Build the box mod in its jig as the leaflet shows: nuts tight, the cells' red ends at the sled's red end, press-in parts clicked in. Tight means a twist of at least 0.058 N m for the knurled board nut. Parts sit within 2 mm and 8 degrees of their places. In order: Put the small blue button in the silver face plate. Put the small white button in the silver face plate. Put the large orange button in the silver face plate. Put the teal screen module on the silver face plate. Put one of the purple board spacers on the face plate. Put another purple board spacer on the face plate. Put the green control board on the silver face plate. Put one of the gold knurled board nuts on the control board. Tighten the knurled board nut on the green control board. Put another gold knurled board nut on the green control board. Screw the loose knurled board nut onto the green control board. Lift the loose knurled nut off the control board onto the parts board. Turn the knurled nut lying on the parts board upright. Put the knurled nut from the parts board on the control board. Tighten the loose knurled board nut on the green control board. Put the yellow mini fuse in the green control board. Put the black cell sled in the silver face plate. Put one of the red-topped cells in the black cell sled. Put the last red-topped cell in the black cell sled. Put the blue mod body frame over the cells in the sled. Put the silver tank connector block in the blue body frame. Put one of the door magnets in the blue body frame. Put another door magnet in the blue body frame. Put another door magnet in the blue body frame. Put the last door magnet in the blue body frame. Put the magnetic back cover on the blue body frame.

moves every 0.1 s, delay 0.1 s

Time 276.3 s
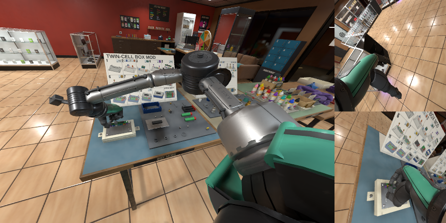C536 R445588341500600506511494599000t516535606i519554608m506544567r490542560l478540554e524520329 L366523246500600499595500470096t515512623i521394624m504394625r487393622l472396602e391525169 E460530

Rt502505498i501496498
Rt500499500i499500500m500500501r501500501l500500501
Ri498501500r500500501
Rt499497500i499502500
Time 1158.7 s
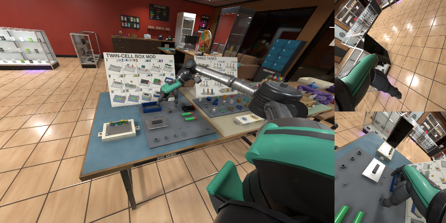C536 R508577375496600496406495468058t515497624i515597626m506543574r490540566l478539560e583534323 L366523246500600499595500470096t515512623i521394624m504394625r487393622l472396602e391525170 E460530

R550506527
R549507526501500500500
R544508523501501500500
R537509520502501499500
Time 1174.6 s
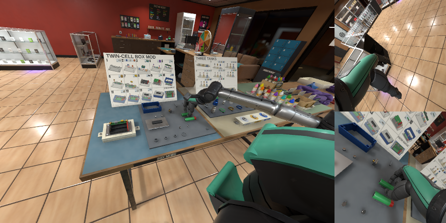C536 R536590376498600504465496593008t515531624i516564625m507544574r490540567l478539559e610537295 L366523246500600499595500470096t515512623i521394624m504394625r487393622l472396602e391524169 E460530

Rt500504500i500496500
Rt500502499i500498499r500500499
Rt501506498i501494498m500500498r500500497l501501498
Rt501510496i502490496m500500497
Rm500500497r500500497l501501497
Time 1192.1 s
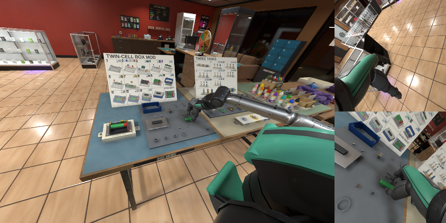C536 R539590366498600504465496593004t515534624i515562625m506544572r490540564l479539557e614538286 L366523246500600499595500470096t515512623i521394624m504394625r487393622l472396602e391525169 E460530

Rt501510497m500500497l500500498
Rt501510497i502491497m500500497r500500497l500500498
Rm500500497r500500497l500500498
hold
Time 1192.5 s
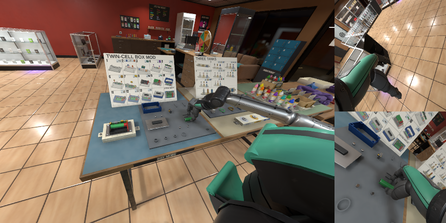C536 R539590366498600504465496593004t515534624i516562625m506544568r491540561l479539554e614538286 L366523246500600499595500470096t515512623i521394624m504394625r487393622l472396602e391525170 E460530

R500499500t501511497m500500497r499501498l500501498
R500496500
R498492500m500500497r500501498
R491488497501500500500e498504504
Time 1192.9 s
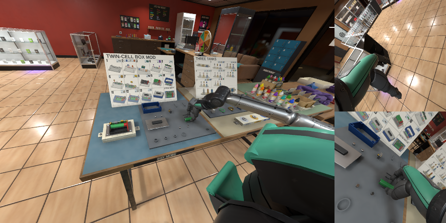C536 R539589366498600503465496594004t515534624i516562625m506544565r490541558l479540552e614538286 L366523246500600499595500470096t515512623i521394624m504394625r487393622l472396602e391525170 E460530

R481487493502500501500t501510497m500501498r500501499l500501499
R468487488502500501500
R458487484502500501500
R453489482503500501500r500502499
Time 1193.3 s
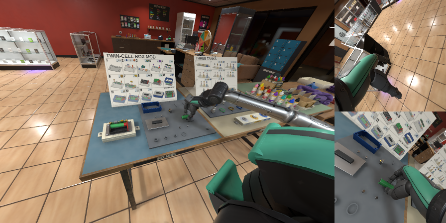C536 R532584363497600505465494593004t515534624i516562625m506545563r490541557l478541551e612539289 L366523246500600499595500470096t515512623i521394624m504394625r487393622l472396602e391525170 E460530

R453491481
R453492481502500501500
R453493482502500501500
R452494482502500501500
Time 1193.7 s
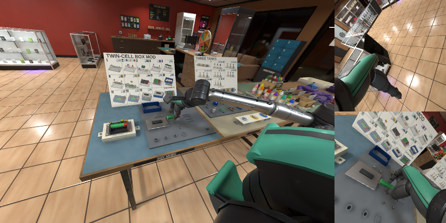C536 R513580355496600509465490593004t515534624i516562625m506545562r490543556l478541551e605537302 L366523246500600499595500470096t515512623i521394624m504394625r487393622l472396602e391525170 E460530

R452495482502500501500
R452495481502500501500
R452496481503500501500e454492536
R452497481
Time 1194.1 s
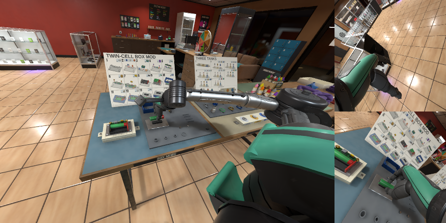C536 R493578347495599512465487593004t515534624i516562625m506545562r490543556l478541551e590534318 L366523246500600499595500470096t515512623i521394624m504394625r487393622l472396602e391525170 E460530

R452497482503500501500
R452498481502499501500
R454500481503499501500
R459501484
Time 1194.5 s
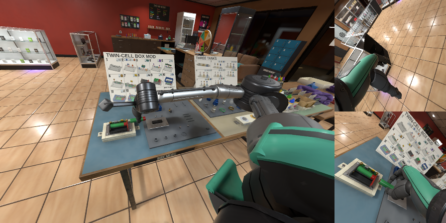C537 R474578337494599515466484593004t515534624i516562625m506545562r490543556l478541551e569532326 L365524245500600499595500469096t515512623i521394624m504394625r487393622l472396602e390526169 E460530

R465503486502500501500e458498508
R475505490502500501500e469498504
R485506493502500501500
R494504497
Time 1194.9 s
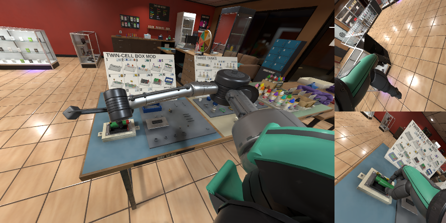C537 R459579332493598518466481592004t515534624i516562625m506545562r490543556l478541551e551531330 L365524245500600499595500469096t515512623i521394624m504394625r487393622l472396602e390526169 E460530

R499503499
hold
R500500500
hold
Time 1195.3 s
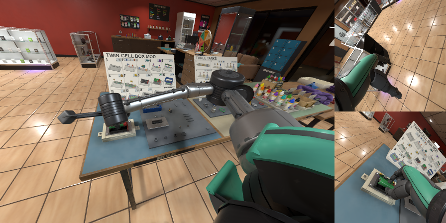C537 R457581331493598519467480592004t515534624i516562625m506545562r490543556l478541551e549532331 L366524246500600499595500469096t515512623i521394624m504394625r487393622l472396602e390526169 E460530

hold
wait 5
R500500500500502500500
R501502500500504500500
R501503499500504500500
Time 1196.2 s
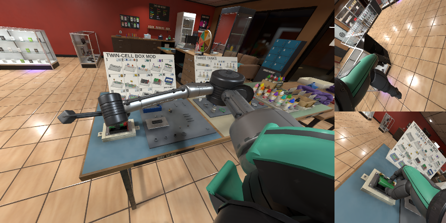C537 R457581331493598519467480592004t515534624i516562625m506545562r490543556l478541551e549532331 L366524245500600499595500469096t515512623i521394624m504394625r487393622l472396602e390526169 E460530

R501503499
hold
R501502500
R500502500
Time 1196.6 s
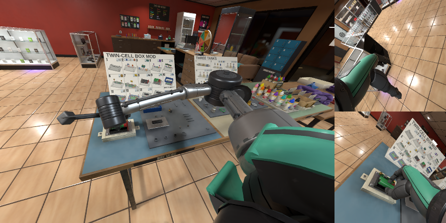C537 R458582331493598519471480593004t515534624i516562625m506545562r490543556l478541551e547533331 L366524245500600499595500469096t515512623i521394624m504394625r487393622l472396602e390526169 E460530

R500502500
R500502500
R500502500
R500502500
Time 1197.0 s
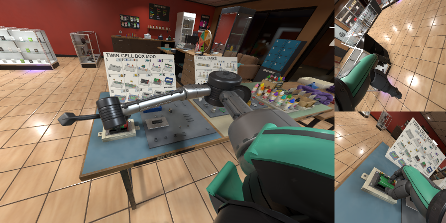C537 R457583331493598519471480593004t515534624i516562625m506545562r490543556l478541551e547533331 L365524245500600499595500469096t515512623i521394624m504394625r487393622l472396602e390526169 E460530

R500503499
R500504499
R500499500t502510497i500491498
R500497501
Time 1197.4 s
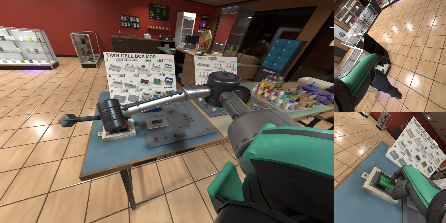C537 R457584331493598519471480593004t515534624i516562625m506545562r490543556l478541551e547534331 L366524245500600499595500469096t515512623i521394624m504394625r487393622l472396602e390526169 E460530

hold
Rt502511497i502490497
hold
hold
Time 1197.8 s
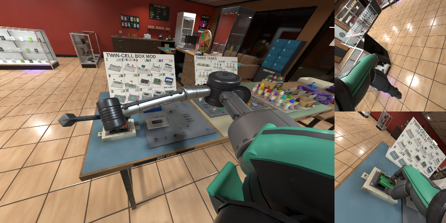C537 R457584331493598519471480593004t516535624i516562625m506545562r490543556l478541551e547533331 L366524245500600499595500469096t515512623i521394624m504394625r487393622l472396602e390526169 E460530

Rt501508498i501492498
Rt500503499i500497499
Rt500499500i500501500
Rt500499500i500502500
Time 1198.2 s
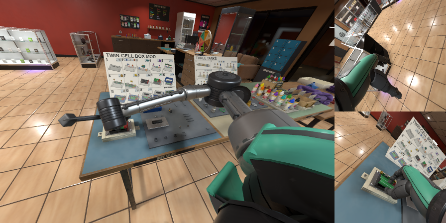C537 R457584331493598519471480593005t516534624i516562625m506545562r490543556l478541551e547533331 L365524245500600499595500469096t515512623i521394624m504394625r487393622l472396602e390526169 E460530

Rt500499500i500502500
Rt500498500i500503500
Ri499504500
hold
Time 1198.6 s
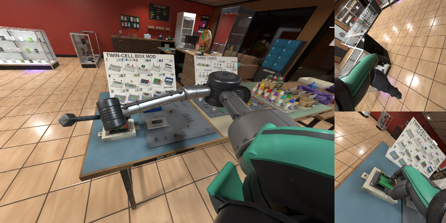C537 R457584331493598519471480593008t516531625i516564625m506545562r490543556l478541551e547533331 L365524246500600499595500469096t515512623i521394624m504394625r487393622l472396602e390526169 E460530

hold
Ri500503501
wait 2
R500499501496501499500
R499497502491501497500
R499495504489500496500i500503500
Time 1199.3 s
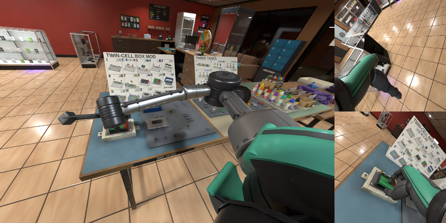C537 R457583331494599516471483594010t516531625i516566625m506545562r490543556l478541551e547533331 L365524246500600499595500469096t515512623i521394624m504394625r487393622l472396602e390526169 E460530

R499495503489500497500
Rt500498500i500499500m500499504r500499502l500499502
R500498500497500500500t499498500i499497500m500498507r500498506l500498505
Rt499498500m500498508r500499504l500499504
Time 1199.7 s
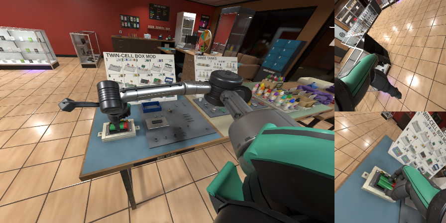C537 R457582331498600504471496596011t516530625i515568626m506544565r490543557l478541552e548533331 L366524245500600499595500469096t515512623i521394624m504394625r487393622l472396602e390526169 E460530

R500499500500500500500t499505500i500496500m500500508r500498508l501499507
Ri501494500
Rt500505500i501494500
Rt500505500i501494500
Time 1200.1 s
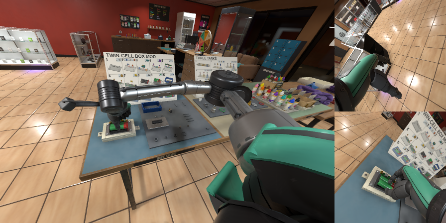C537 R457582331498600503471496596005t515533625i516563626m506543573r491540566l479539559e548533331 L365524246500600499595500469096t515512623i521394624m504394625r487393622l472396602e390526169 E460530

Rt500501500i500498500
Rt500505498i500494498m500500499r500500499l500500499
Rt500502500i500497500m500500501r499500500l500500499
Rt500503499i500496499m499500500
